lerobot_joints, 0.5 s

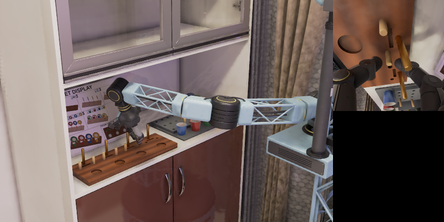R joints -78 82 -90 53 64 99 29, 622 613 67, 7 -33 -94, 99 -10 11, 22, tips 0 -24 176, 30 123 159, 0 22 178, -30 119 162. Torso joints 463. Camera -949 1700 970, 72 -58 -37, -63 -77 -1
{"j1.pos": -78.2, "j2.pos": 82.4, "j3.pos": -89.9, "j4.pos": 53.4, "j5.pos": 64.3, "j6.pos": 98.6, "j7.pos": 29.2, "grip.pos": 14, "thumb_x.pos": 0.0, "thumb_y.pos": -23.7, "thumb_z.pos": 176.0, "index_x.pos": 30.3, "index_y.pos": 122.6, "index_z.pos": 158.8, "middle_x.pos": 0.0, "middle_y.pos": 21.5, "middle_z.pos": 178.0, "ring_x.pos": -30.3, "ring_y.pos": 118.6, "ring_z.pos": 162.4, "t1.pos": 463.4}

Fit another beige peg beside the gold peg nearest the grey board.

{"j1.pos": -75.3, "j2.pos": 81.2, "j3.pos": -92.5, "j4.pos": 50.4, "j5.pos": 59.2, "j6.pos": 104.1, "j7.pos": 28.7, "grip.pos": 14, "thumb_x.pos": 0.0, "thumb_y.pos": -23.2, "thumb_z.pos": 176.1, "index_x.pos": 30.3, "index_y.pos": 124.2, "index_z.pos": 156.9, "middle_x.pos": 0.0, "middle_y.pos": 21.4, "middle_z.pos": 178.1, "ring_x.pos": -30.3, "ring_y.pos": 124.5, "ring_z.pos": 157.2, "t1.pos": 462.9}
